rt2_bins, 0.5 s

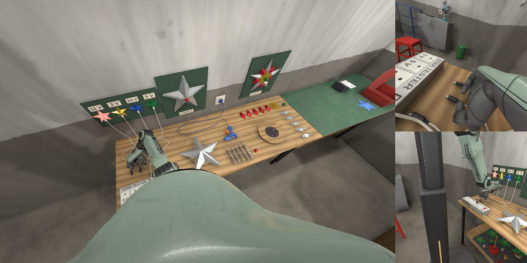R 477 334 19, -34 -5 -94, -14 99 0, 11, tips 22 35 129, 24 78 131, 8 52 89, -13 48 79. Base. Camera 101 -12 916, 56 -9 -83, -17 -99 0

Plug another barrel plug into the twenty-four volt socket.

0 117 127 111 128 128 128 231 128 128 128 128 128 128 128 128 128 128 128 128 128 128 128
